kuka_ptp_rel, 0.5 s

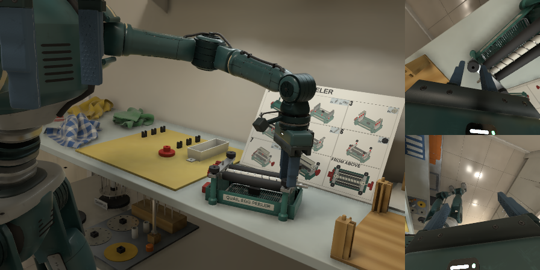R joints 12 116 13 117 -55 99 -150, 303 -373 1243, 0 0 -100, 0 -100 0, 110. L joints 83 28 -94 72 86 -81 -117, 555 164 957, 0 0 -100, -31 95 0, 35. Torso joints 476. Base. Camera 481 -707 1304, -14 95 -28, 99 16 4

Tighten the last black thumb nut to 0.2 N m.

R: PTP_REL {A1 0.04, A2 0.01, A3 0.01, A4 -0.05, A5 0.03, A6 0.06, A7 -0.03}
L: PTP_REL {A1 -0.49, A2 -0.13, A3 0.99, A4 -0.06, A5 -0.75, A6 -0.76, A7 59.40}
